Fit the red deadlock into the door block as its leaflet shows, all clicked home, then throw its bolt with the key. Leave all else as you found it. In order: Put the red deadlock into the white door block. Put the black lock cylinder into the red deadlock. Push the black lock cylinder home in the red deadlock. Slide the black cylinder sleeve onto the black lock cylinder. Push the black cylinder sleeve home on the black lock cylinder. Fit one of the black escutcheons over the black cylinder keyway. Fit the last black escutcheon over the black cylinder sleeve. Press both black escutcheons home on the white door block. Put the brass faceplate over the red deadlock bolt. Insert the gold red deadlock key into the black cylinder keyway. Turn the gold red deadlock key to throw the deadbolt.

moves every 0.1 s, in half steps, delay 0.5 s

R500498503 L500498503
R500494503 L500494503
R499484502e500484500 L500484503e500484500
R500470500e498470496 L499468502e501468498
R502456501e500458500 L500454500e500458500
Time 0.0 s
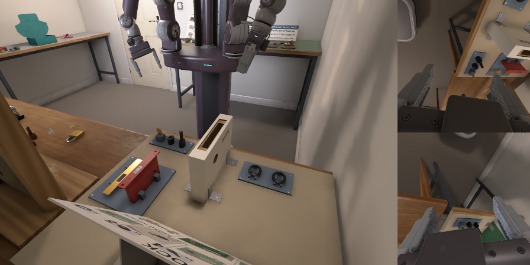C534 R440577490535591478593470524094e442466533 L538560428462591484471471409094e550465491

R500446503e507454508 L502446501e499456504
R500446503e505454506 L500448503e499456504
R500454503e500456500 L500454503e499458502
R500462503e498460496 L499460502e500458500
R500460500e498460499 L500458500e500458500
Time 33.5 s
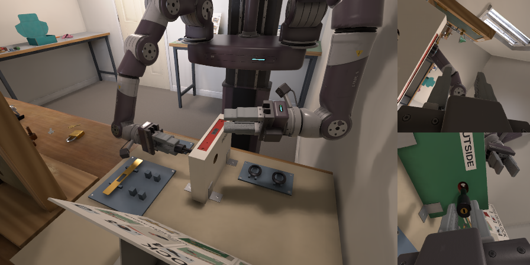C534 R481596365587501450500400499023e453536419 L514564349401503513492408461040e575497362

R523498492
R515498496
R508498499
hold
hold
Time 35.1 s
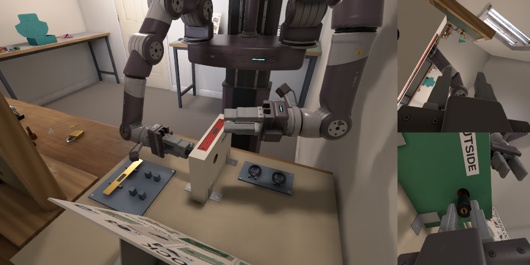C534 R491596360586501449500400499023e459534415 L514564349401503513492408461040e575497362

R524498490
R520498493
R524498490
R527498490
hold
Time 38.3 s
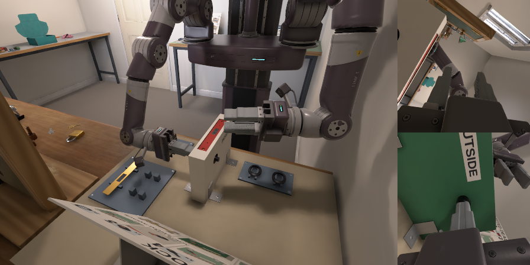C534 R496596358591501458500400499000e461536412 L514564349401503513492408461040e575497363

R523500492
R510500497
R494500505
R483500510
R480498510
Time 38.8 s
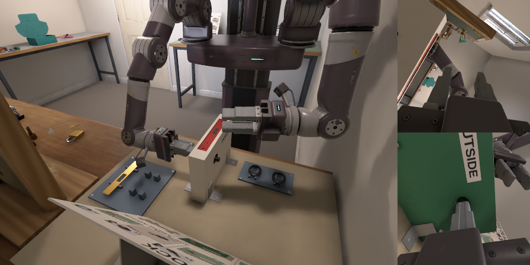C534 R497596358591500458500400499000e462536411 L512564349401503513492408461040e575497362

R486498509
hold
hold
hold
hold
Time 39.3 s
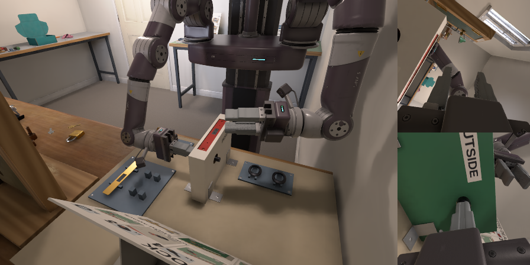C534 R495596359591501458500400499000e460537413 L514564348401503512493408461040e575497362

hold
hold
hold
hold
R494494508504506498538
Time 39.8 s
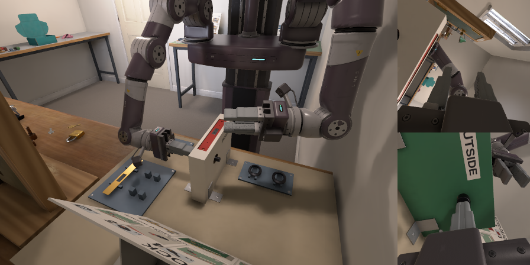C534 R494596359591501458500400499000e460537413 L514564348401503513492408461040e575497362

R488490516510512493500
R478484531519522487500
R467480542530534482500e447436501
R455476551537542480500
R450476558540546479500
R450480562541548478500
R451482563539550477500
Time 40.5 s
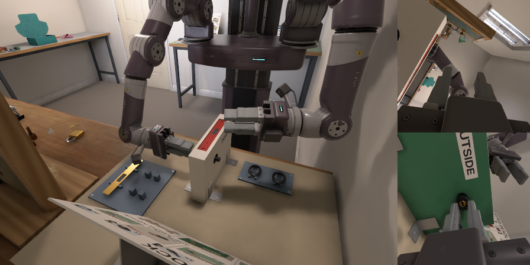C534 R492595362588500452497400494038e457532415 L514564348401503513492408461040e575497362

R455488561538552475500
R460494558534552473500
R471502553530552465500
R480510547527554460500
R491518543525554456500
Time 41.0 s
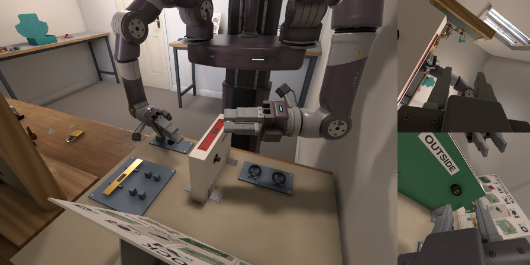C534 R479590376561508421470411467038e444515426 L514564349401503513492408461040e575497362

R498524540521552454500
R502532538520550453500
R503536540520550453500
R504538542521550454500
R503540544523550455500
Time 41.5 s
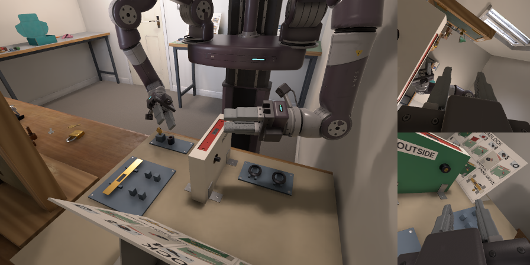C534 R470590390522522405429437469038e440512437 L514564349401503513492408461040e575497362

R498540543522548459500
R497538542519544467500
R495528534515532476500
R496516522511520485500
hold
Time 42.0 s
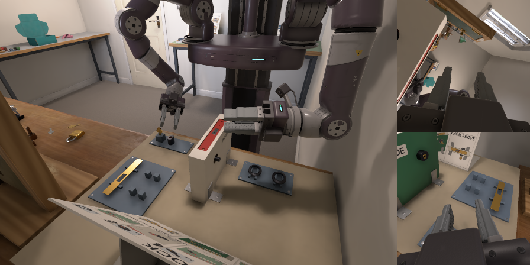C534 R471599401491538408402479501038e445521434 L514564349401503513492408461040e575497362

R499502504
hold
hold
R501504498500500500497
R500510493
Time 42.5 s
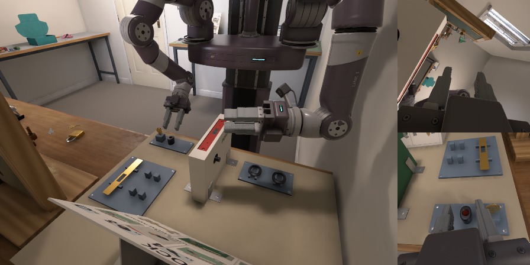C534 R470607409476555420404500529038e450523428 L514564349401503513492408461040e575497362

R499518487
R499524484498500499500
R498526486
R497524488
R498516493
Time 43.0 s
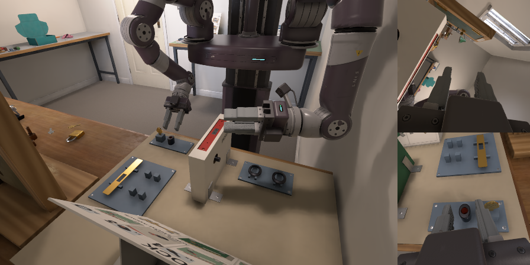C534 R470608409476555420404500529035e451524426 L514564349401503513492408461040e575497362

R500510497
hold
hold
hold
R502498501500500500465
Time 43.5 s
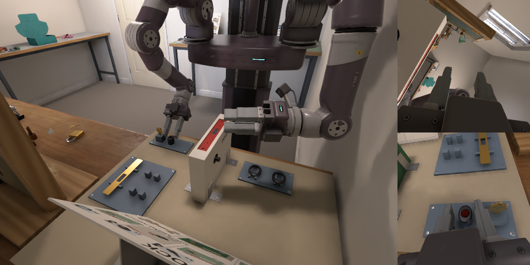C534 R469615405476554419404501529035e455528422 L514564349401503513492408461040e575497362

hold
hold
hold
R500494503
R500488503
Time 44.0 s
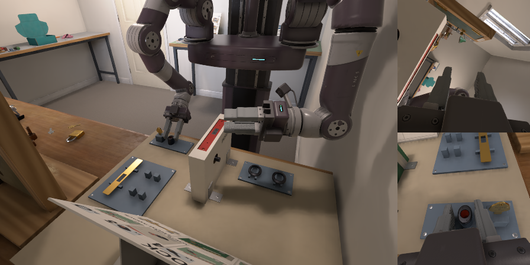C534 R469616404476554420404501529027e456528422 L514564349401503513492408461040e575497362

R501476498498502496500
R504464491493502490500
R509452477486504478500
R517446460480506463500e498460479
R524444446477506454500e508462466
R532446436476506448500
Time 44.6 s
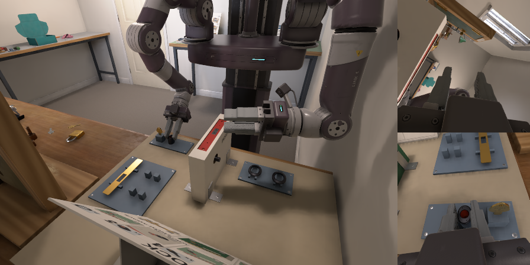C534 R469614404476555420404501529023e456526421 L514564349401503513492408461040e575497362

R537444433480506446500
R539442432484504447500
R541440433489504447500
R543438435490506449500
R542436436490508449500
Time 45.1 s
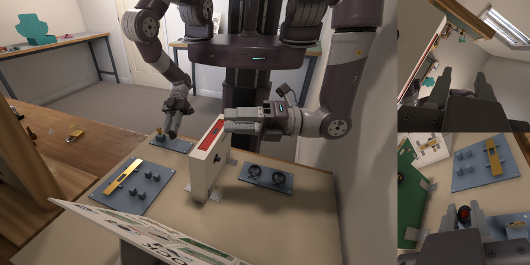C534 R473601394488548413412534532023e458515414 L514564349401503513492408461040e575497362

R542434439493508448500
R542434439494508446500
R541434441494508446500
R540434442495508449500
R536438447495508452500
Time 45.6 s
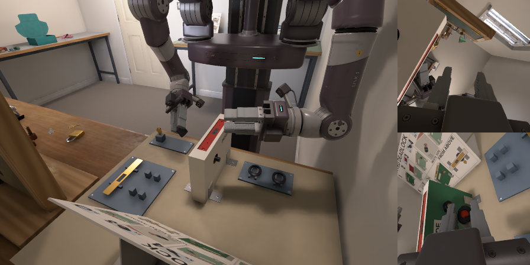C534 R484586376504540408441575530023e472498404 L514564349401503513492408461040e575497362

R529450457497508460500
R520466473499504474500
R511480485499502487500
hold
R499496502498500499500
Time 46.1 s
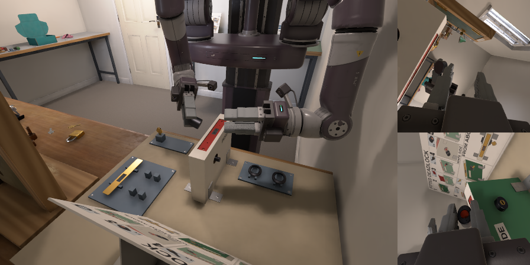C534 R494569359513532406485594530023e485482403 L514564348401503513492408461040e575497362

hold
hold
hold
L494498505500500503496
L487498508
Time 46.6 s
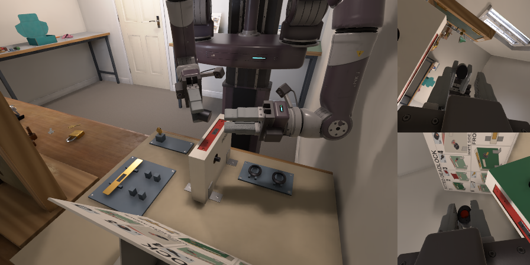C534 R498563353515529405502596530023e488478403 L514564348401503513492408461040e575497362

L475496514500500503500
L467494518503502502500
R500498503 L467494518
L471496516
L480496510
L490496507
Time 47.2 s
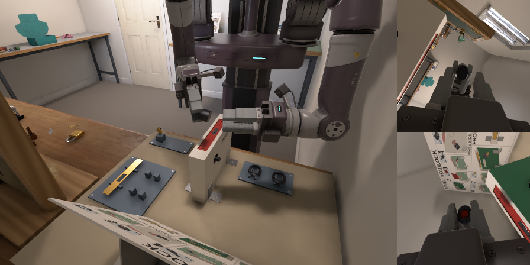C534 R498563353515529405502596529023e488478403 L512564349401501512494408461036e573497363

L496498505
hold
L500498503499500502500
hold
hold
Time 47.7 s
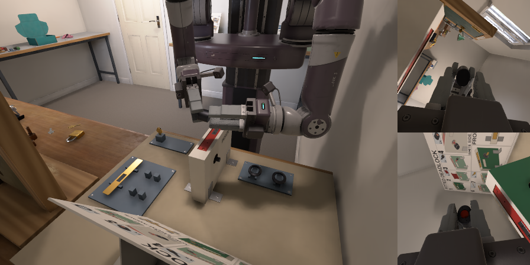C534 R498563353515529405502596529023e488478403 L505563352401500513494409460036e567497364

hold
hold
L499498502
L498498503
hold
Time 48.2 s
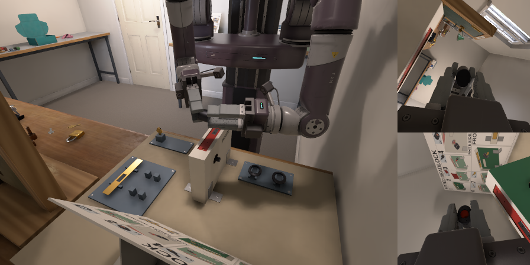C534 R498563353515529405502596529023e488478403 L504563353401500513495409460036e567497364

hold
hold
L502498501500500500464
hold
L500498503
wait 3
R499498502500500500516
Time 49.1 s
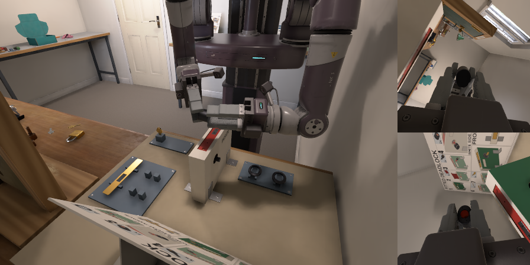C534 R498563353515529405502596529023e488478403 L504563353401500513495409460023e567497364

hold
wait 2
R501498506 L502498501
R499496512 L504498501
R496494522498500499500 L512502497497498500500
R495492534497496498500 L523508489496496502500
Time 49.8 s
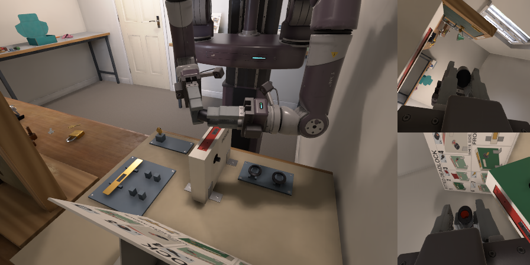C534 R498563353515529405502596529039e488478403 L504563353401500513495409460023e567497364

R491498536491488496500 L535524483492492504500
R489510529484480495500 L548546475486486505500
R483528520479470495500 L553570474479482505500
R479548509478462494500 L551588478475484504500
R476564505478454494500 L541596485469490502500
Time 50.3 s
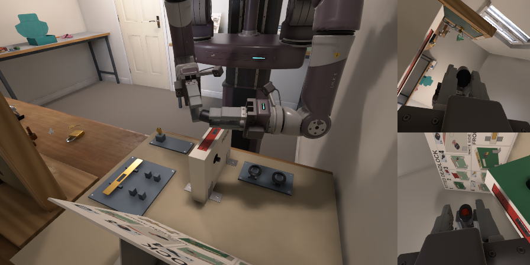C534 R497562358517528405503596528039e486478404 L507564351401500512496408461023e569498363

R478574504481450496500 L531594495464502498500
R482580501486446499500 L516576505465512497500
R490580500490442500500 L502552511472514497500
R498574499493440500500 L493528512482512497500
R510566497496444502500 L491508509
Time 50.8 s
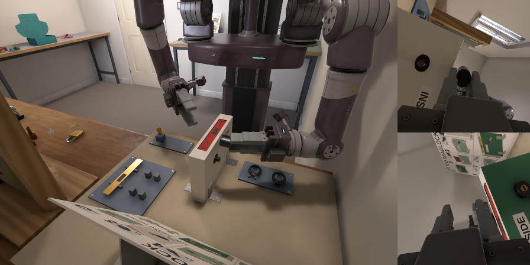C534 R493571361545509411503599511039e462498406 L519584345400496501504402480023e579519361

R515550496498456503500 L495500506
R517530497496472502500 L499498504
R513514499497486500500
hold
hold
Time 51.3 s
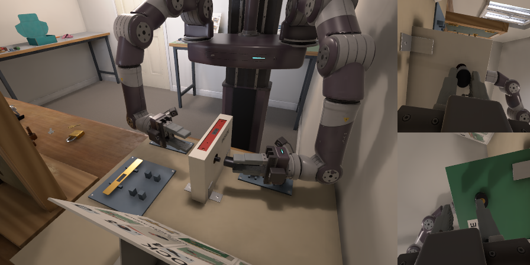C534 R491592360584500446501600502039e453526408 L520596347401500512501400501023e580532362

hold
R502498501500500500460 L499496502
R503498500 L495496504500502500500
R504498498 L491498506500504500500
R507498498 L488498506
R510498497 L488498506
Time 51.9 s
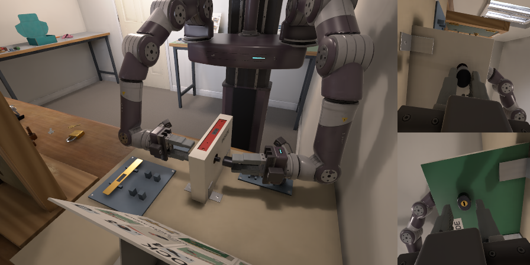C534 R493596360591500458501600500039e456533407 L520596347401499512501400501023e580532363

R508498499499500502500 L490498507
R506500499 L492498507
R503498500
R502498501 L498496503
hold
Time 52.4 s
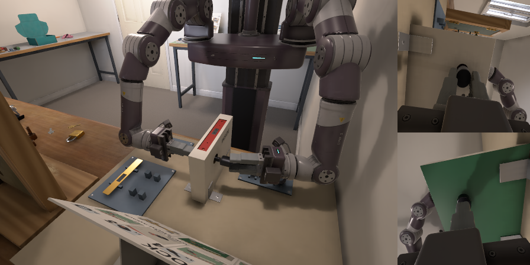C534 R494596359591500458501600500000e457534407 L518596348401500513501400501023e578532363

hold
hold
R502498501 L498496503
L494498505
R504498501 L490498507
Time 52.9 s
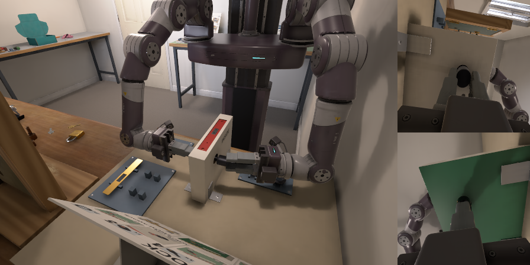C534 R495596358591500458500600500000e457533406 L516596349401500513500400501023e577531363

R507498500 L485496511
R510498497 L481496513
R510498497 L481496513
R510498497 L481496513
R514498495 L481496513
R516498495 L479496515
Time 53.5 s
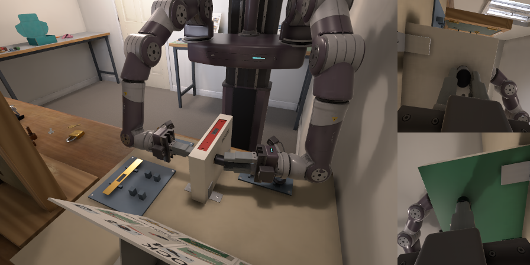C534 R496596358591500458500600500000e458533406 L514597350401500513500400501023e575531363

L483496513
hold
L487496511
hold
hold
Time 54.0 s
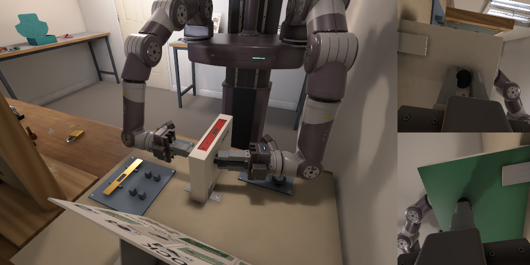C534 R496596358591500458500600500000e458533406 L510597351401500512500400501024e572531364

L490496510500508500510
R512498497 L494498508500514500508
R508498499 L499492504500522503500
R506498502 L510492500502528501500
R503498502 L519496494503530500500
R502498501 L523500492501530498500
L518500496500522500500
R502498501 L512498501500514500500
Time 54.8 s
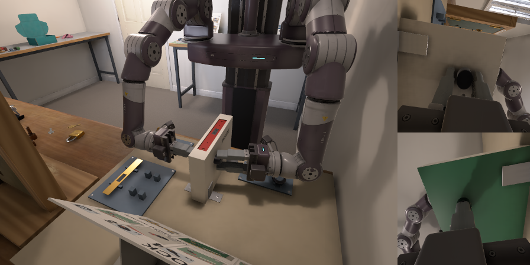C534 R496596358591500458500600500000e458533406 L510597351402500519500400501031e572532363

L506498502
L502498501500502500500
L502498501
hold
hold
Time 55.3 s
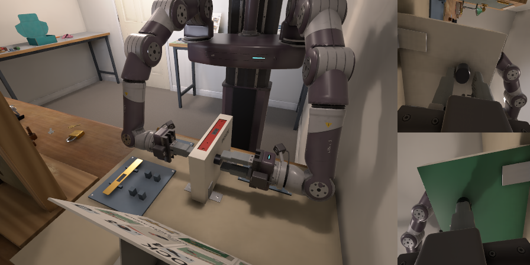C534 R497596358591500458500600500000e458533406 L514597350409500542500400500031e574539363

hold
L500498503500500500468
hold
hold
L500498500
hold
